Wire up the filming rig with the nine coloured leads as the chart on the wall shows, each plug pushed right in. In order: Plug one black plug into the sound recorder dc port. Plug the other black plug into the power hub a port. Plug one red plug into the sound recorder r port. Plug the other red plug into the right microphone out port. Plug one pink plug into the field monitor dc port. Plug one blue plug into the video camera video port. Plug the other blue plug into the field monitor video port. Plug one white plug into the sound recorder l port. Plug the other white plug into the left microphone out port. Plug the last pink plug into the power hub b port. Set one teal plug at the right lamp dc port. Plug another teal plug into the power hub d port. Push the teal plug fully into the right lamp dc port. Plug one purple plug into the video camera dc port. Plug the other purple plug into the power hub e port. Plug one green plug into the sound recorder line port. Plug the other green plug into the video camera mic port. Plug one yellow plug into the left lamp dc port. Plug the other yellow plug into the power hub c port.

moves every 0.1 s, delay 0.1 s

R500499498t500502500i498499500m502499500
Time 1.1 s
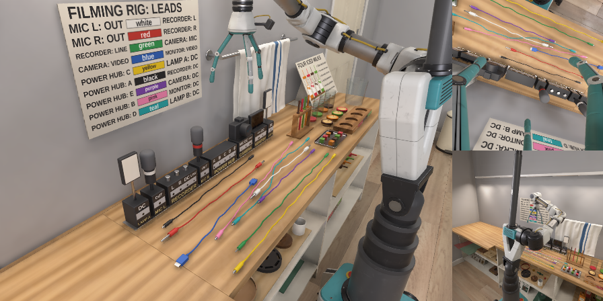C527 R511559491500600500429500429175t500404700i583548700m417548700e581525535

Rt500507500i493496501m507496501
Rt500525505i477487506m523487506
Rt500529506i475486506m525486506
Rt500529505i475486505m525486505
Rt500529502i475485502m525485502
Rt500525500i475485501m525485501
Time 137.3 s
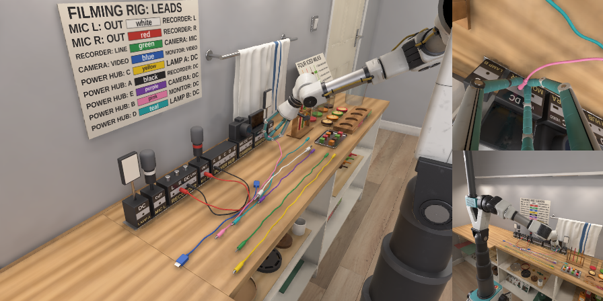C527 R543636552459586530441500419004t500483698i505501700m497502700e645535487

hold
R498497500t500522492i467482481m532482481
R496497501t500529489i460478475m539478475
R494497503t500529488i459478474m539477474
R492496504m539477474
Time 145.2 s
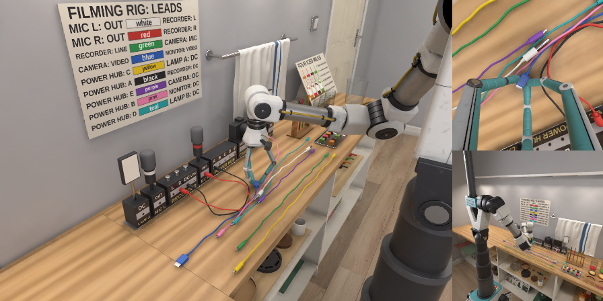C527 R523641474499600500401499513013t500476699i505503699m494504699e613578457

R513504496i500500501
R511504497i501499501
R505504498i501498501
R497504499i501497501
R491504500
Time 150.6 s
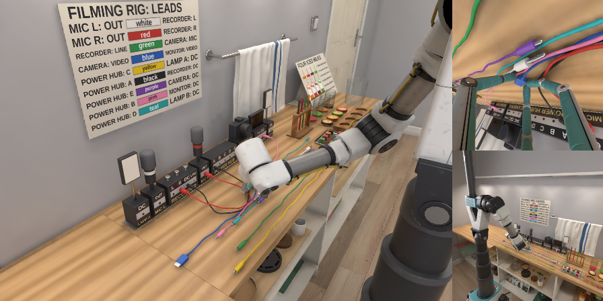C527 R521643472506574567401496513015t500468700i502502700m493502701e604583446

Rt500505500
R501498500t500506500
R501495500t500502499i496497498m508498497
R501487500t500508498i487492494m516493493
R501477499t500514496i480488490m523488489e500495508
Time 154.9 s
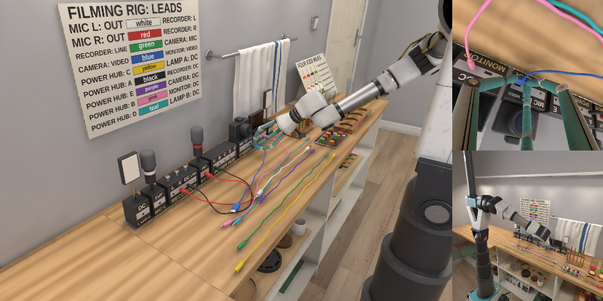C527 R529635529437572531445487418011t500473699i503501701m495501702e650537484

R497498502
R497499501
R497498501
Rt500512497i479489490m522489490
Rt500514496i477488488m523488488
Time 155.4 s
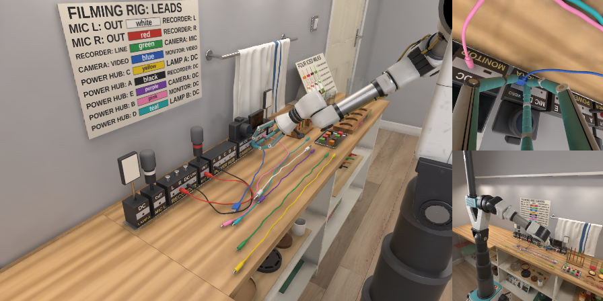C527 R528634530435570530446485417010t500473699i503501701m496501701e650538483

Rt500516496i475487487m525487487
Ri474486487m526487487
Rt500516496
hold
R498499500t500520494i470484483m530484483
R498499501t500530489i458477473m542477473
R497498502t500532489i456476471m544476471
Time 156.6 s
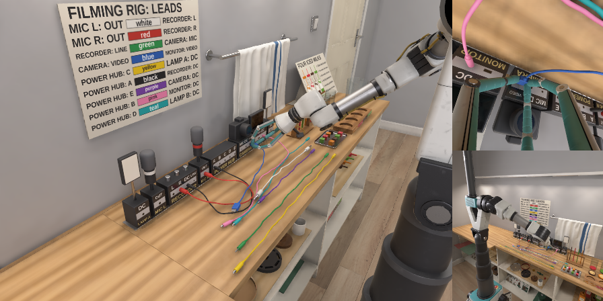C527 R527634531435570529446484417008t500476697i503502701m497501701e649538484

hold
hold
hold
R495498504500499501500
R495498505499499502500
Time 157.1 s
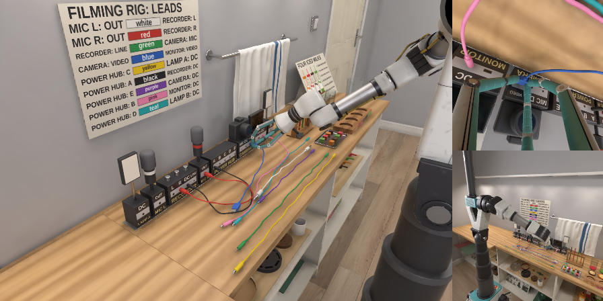C527 R527634531435570528446483417008t500476697i503502701m497501701e649538484

R495498505498500503500
R495499505498500503500
R495499505
hold
hold
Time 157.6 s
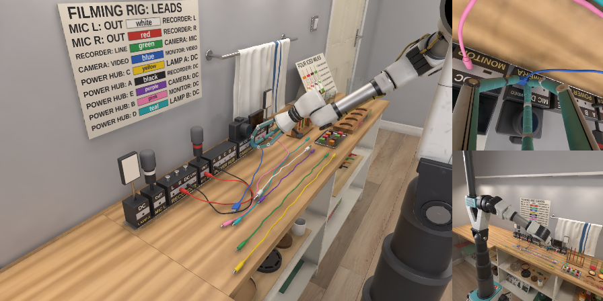C527 R526634532433569526447479418008t500476697i504502701m497502701e648538484

Ri455474470
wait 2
R498498502t500527492i459476474m539477475
R498498501t500521494i464480479m534480480
R499498500t500518495i468482482m530483483
R500498499t500515497i471484485m526485486
R501498498t500513497i474485486m524486487
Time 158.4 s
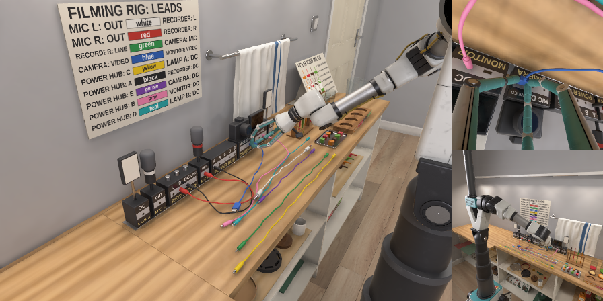C527 R527634532432569526447479418009t500476697i504502701m497501701e649538484

Rt500512498i475486488m523487489
Ri477487488m522488489
Rt500507499i483491492m516492493
hold
Rm515492493
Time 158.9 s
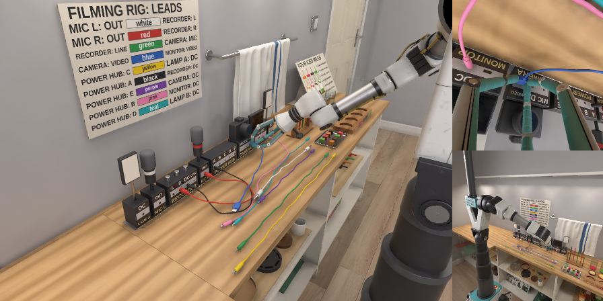C527 R527634532432569526447480418010t500474699i504501702m497501701e649538484

hold
Rt500495500i502503499m498503499
hold
Rt500495500i502502499m498503499
Rt500496500i499500498m500501499
Rt500498500i499499498
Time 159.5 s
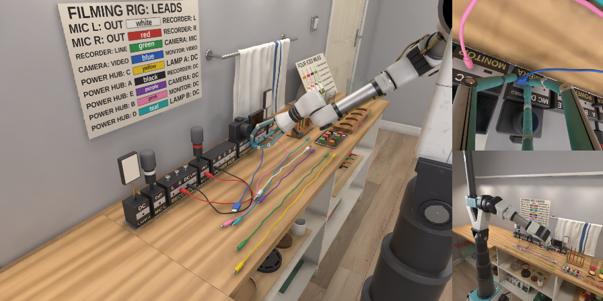C527 R527634532432569527447480418019t500467699i506504700m494503699e649538484

Rt500500501i498498499
Ri498497499
Rt500501500i497496499
hold
Ri497496499
R501499499i497497499
Ri497498499
Ri497499499
Ri497499499
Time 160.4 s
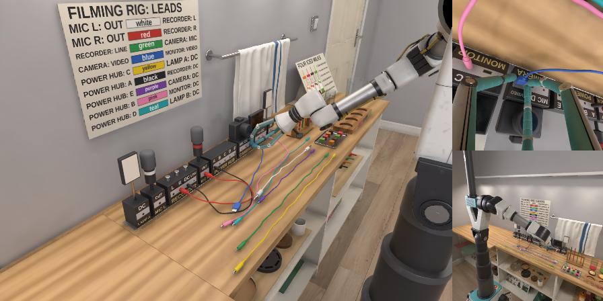C527 R527634532432569526447480418017t500468699i505503700m494504700e649538484

Ri498499499
R502496497
R504492495i499499499
R509485493i500499499
R514480489
R517477483499502498500t500499500i500501500
R515477475498506496500
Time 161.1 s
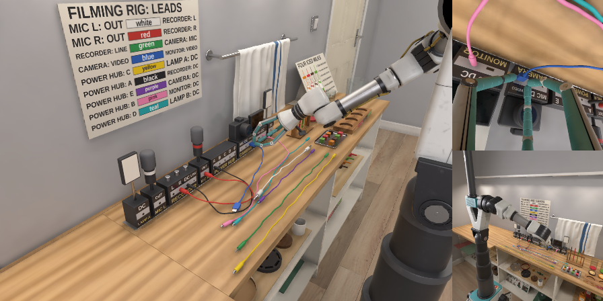C527 R530629529433569527447480418018t500468699i506502699m494504699e655532484

R504481466495515491500t500499501
R494487460492524486500
R485493457488531481500
R483497457484535479500
R482499457480538480500
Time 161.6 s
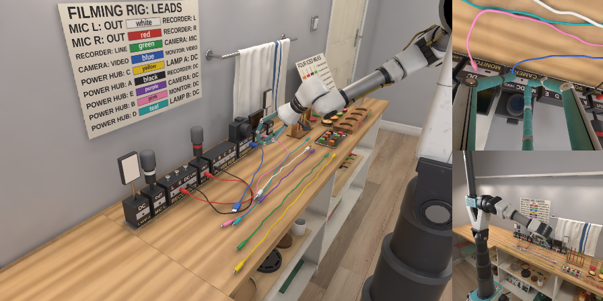C527 R532624515456583536421483442019t500467700i506503699m494504700e646536486

R482499459477539482500
R482500460475540485500
R483501461475539488500e443520496
R485507461477534491500
R487511464482527495500
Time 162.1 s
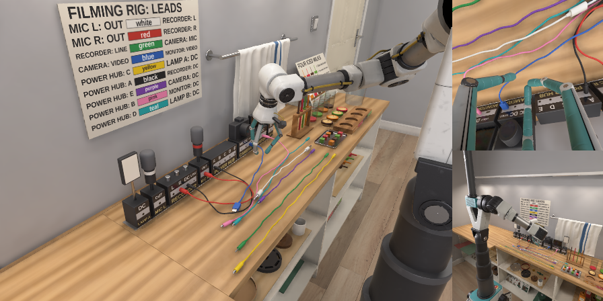C527 R526626496495599515400494502019t500467700i506503699m494504700e620549484

R491514469488519498500
R494513476493512499500
R496508485
R498503493498502500500
hold
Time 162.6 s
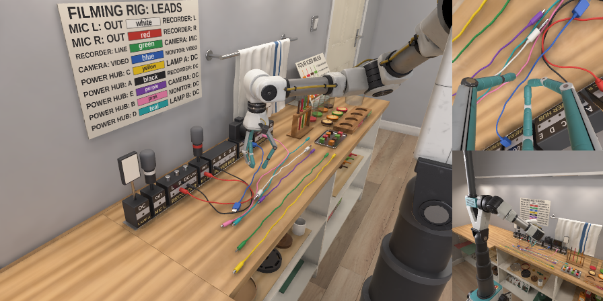C527 R523632484500600501403500526019t500467700i506503699m494504700e614554481

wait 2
Rt500502501
hold
Rt500502501
Rt500503501
Rt500503501
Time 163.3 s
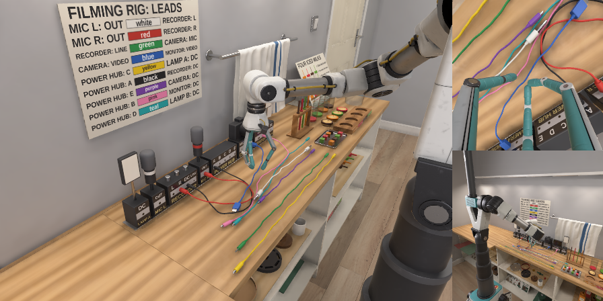C527 R523632484500600500404500526017t500469701i506503699m494504700e615554481

Rt500504500
Rt500505500
Rt500505500
Rt500505500
Rt500506500
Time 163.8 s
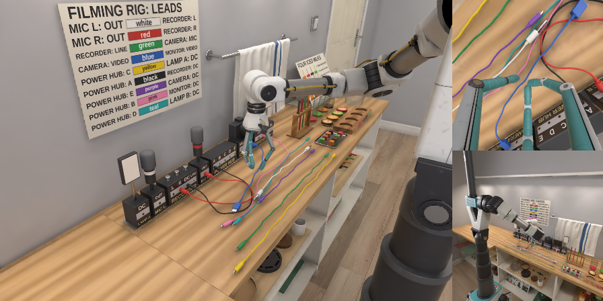C527 R523632484500600500404500526012t500476702i506503699m494504700e615554481

Rt500506499
Rt500506499
Rt500506499
Rt500504499i506503501m494503500
Rt500496499i511506500m490506500
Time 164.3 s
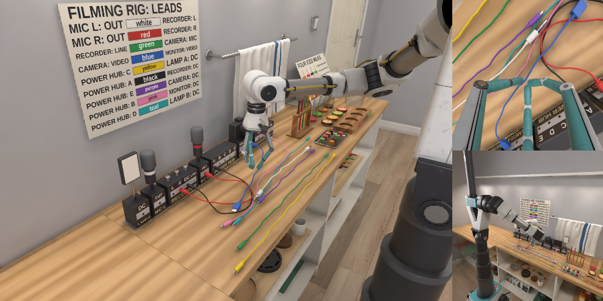C527 R523632484500600500404500526006t500486700i506503699m494504700e615554481

Rt500489499i515508500m486508500
hold
Rt500495500m494503500
hold
hold
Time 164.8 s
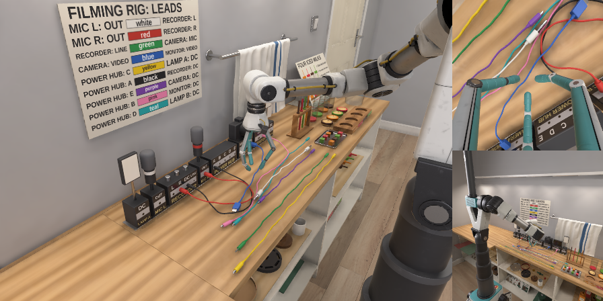C527 R523632484500600500403500526036t500476700i521512699m479512700e615554481

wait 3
Rt500513501i487493501m513493501
hold
Rt500514500i486492500m513492500
Rt500508499i493496499
Rm503498499
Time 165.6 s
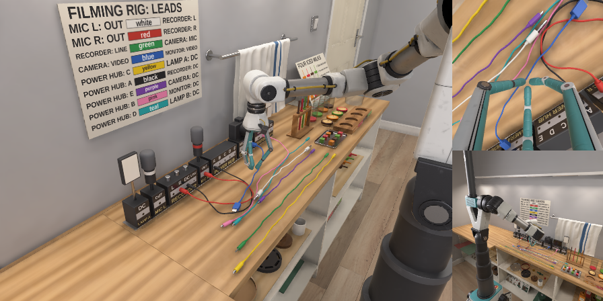C527 R523632484500600500403500526003t500492700i506504700m493504700e615554481

hold
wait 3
R500505499
R499511499
R499519499
R499523499
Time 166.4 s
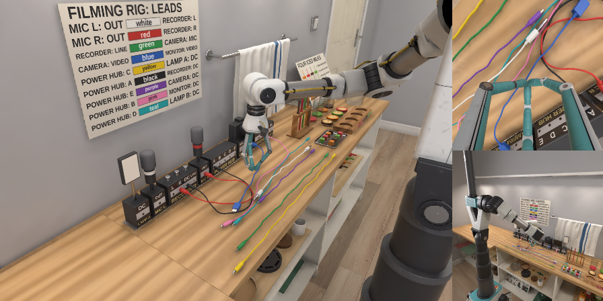C527 R523635484500600500403500526001t500493700i506503700m494504700e614554481

R500523499
R501519499
R501512500
R502506503
R506502510501502500500
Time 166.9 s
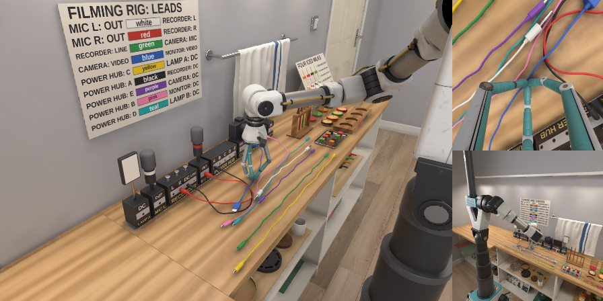C527 R523644484500600499403500526001t500494699i506503700m494504700e613557478

R511501518501504500500
R515501524500505500500
R517500526500505500500
R518500526500504500500
R517500526500504500500
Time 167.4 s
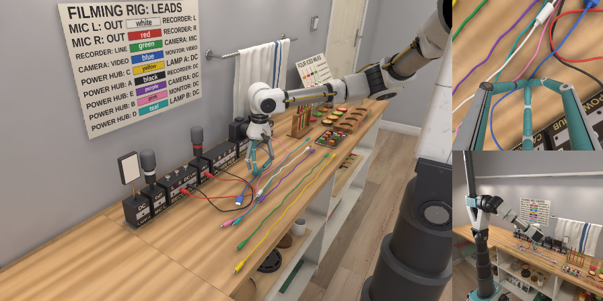C527 R528644494500600500405500532001t500494699i506504700m494504700e618555480

R517500527501504500500
R517500526501505500500
R517500526500505500500
R517500527500505499500
R517500527500505499500
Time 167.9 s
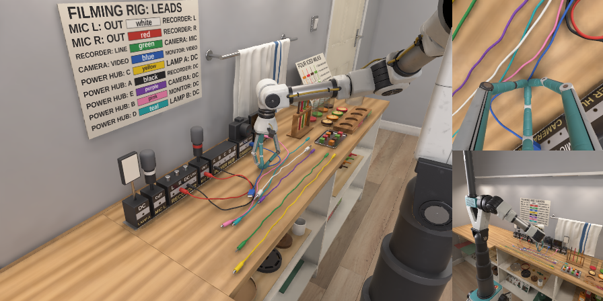C527 R535644505499600500408500538001t500494699i506504700m494504700e622553482

R517500526501505500500
R517500526501505500500
R517500526501504500500
R517500526500504500500
R517500526500505500500
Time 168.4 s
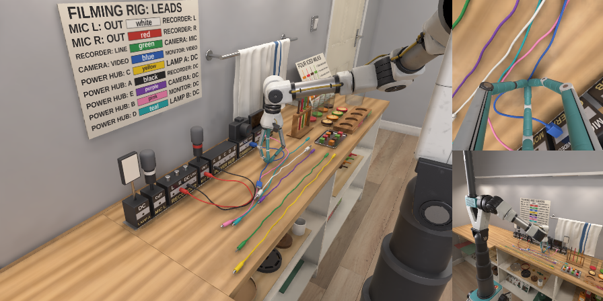C527 R541644516500600500410500544001t500494699i506504700m494504700e625550483

R517500526500505500500
R515500524501504499500e501493504
R512496517501503499500
R508490511
R504479505500501500500
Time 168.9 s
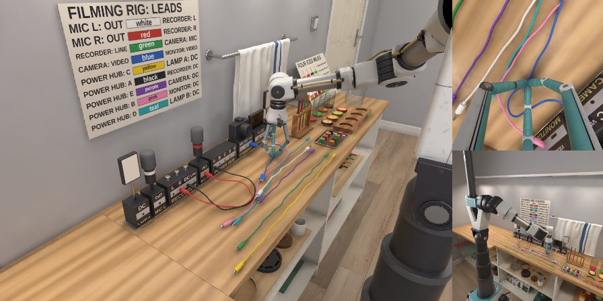C527 R548643527500600500413500550001t500494700i506504700m494504700e627547485

R501470501
R500470499
R500476498
R500486498
hold
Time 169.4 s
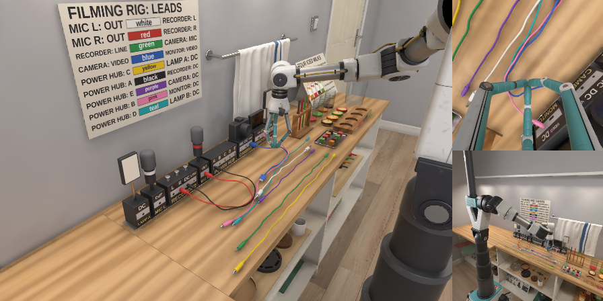C527 R548632528500600500414500550001t500494700i506504700m494504700e629542487

hold
R500498499
hold
R500498497
R497496491
R493494482500499500500
R486493465500498500500
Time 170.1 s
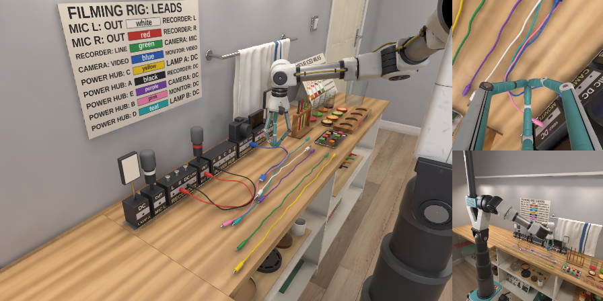C527 R547632526500600500414500550001t500494700i506504700m494504700e629543487

R480495450500496500500
R474498437500495500500
R472500432500494500500
R472501434500495500500
R475501441500496500500
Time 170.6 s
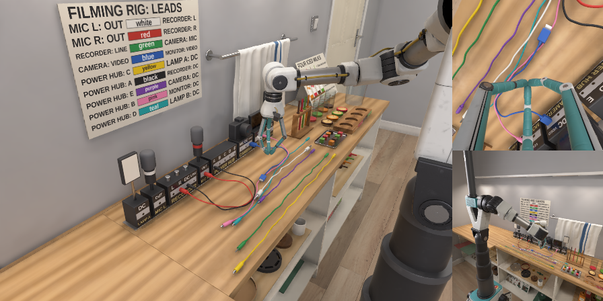C527 R538631505500600500411500545001t500494700i506504700m494504700e627547485

R481500454
R487499468
R493498483500499500500
hold
R500499497
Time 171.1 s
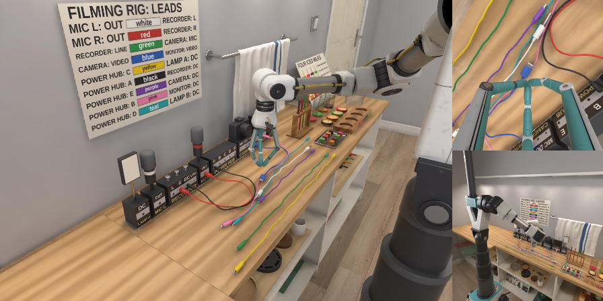C527 R530631486500600500409500541001t500494700i506504700m494504700e621553482

hold
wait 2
Rt500487500
hold
Rt500486500
Rt500492500
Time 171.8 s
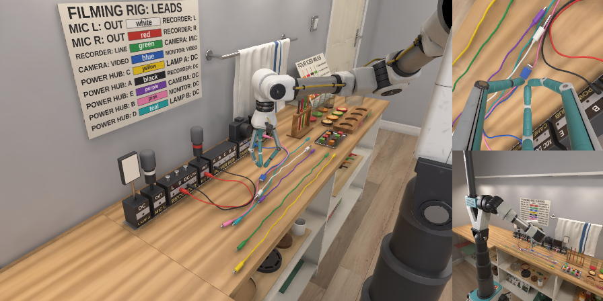C527 R530631486500600500409500541008t500483700i506503700m494504700e622553482

hold
hold
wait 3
Rt500491500
hold
hold
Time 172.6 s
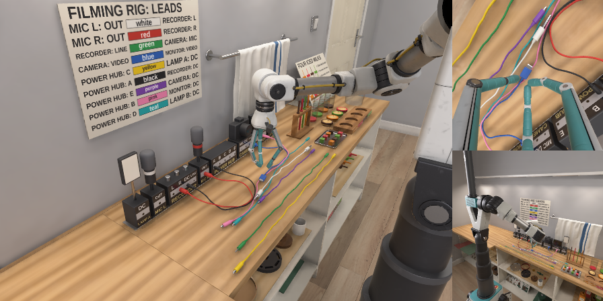C527 R530631486500600500409500541016t500470700i506503700m494504700e622553482

hold
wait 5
R500504498501500503500
R499510497503500507500e515499499
R499517497505500510500
R500521497505500511500
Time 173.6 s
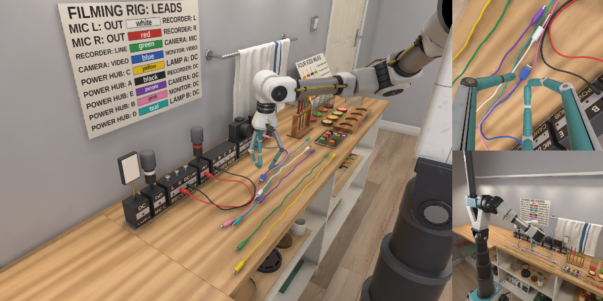C527 R529634485495600502409495541019t500466700i506503700m494504700e625553481

R499520497504500509500
R500517497
R500512498
R500509499
R500504499
